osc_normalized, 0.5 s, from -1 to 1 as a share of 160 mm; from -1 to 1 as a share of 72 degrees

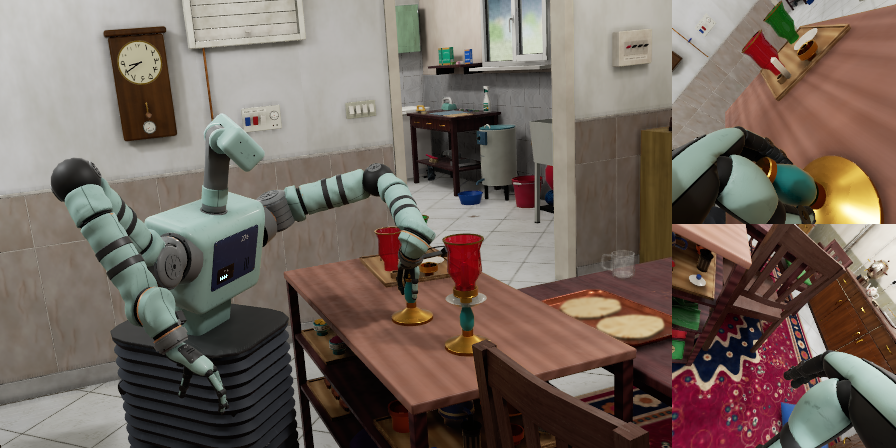R 353 -437 83, -9 2 -100, 100 1 -9, 81, tips 13 -10 103, 18 89 104, 3 90 105. L 496 248 73, 0 0 -100, 73 -69 0, 38, tips 13 -14 105, 18 -64 105, 3 -65 105. Base. Camera 1194 -1358 683, -48 85 -23, 88 47 -9

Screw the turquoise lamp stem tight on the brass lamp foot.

[0.000, 0.000, 0.000, 0.000, 0.000, 0.000, -1.00, 0.000, 0.000, 0.000, 0.000, 0.000, 0.000, 0.000, 0.000, 0.000, -0.002, -0.002, -0.003, 0.000, 0.003, 0.741, 0.05, 0.000, 0.000, 0.000, 0.000, 0.000, 0.000, 0.000, 0.000, 0.000, 0.000, 0.000, 0.000]
